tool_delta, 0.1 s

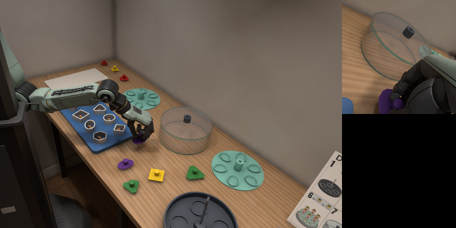R -60 734 856, 1 100 -1, 98 -1 17, 11, tips 19 40 149, 31 70 150, 8 71 150, -13 51 67. Base. Camera 812, 6 58 81, 99 -10 0

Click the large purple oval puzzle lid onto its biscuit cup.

R544470488501501504489t502515496i498491497m500494497r500500500 B500500500
